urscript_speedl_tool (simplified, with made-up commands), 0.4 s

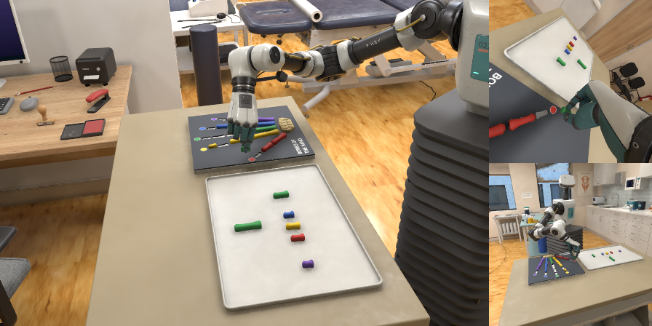R -31 596 1063, -17 98 -2, 9 0 -100, 0, tips 15 38 124, 16 57 125, 7 44 64, -10 41 57, -22 41 51. Base. Camera 1458, -3 52 85, 100 6 0

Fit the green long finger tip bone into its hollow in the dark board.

speedl(in_tool([-0.159, -0.223, 0.030, 0.01, -0.02, -0.02]), a=5)
rq_move(254)
set_thumb([0.002, 0.000, -0.002])
set_index([0.000, 0.000, 0.000])
set_middle([0.000, 0.003, -0.004])
set_ring([-0.002, 0.002, -0.002])
set_little([-0.001, 0.002, -0.002])
set_base([0.000, 0.000, 0.000])
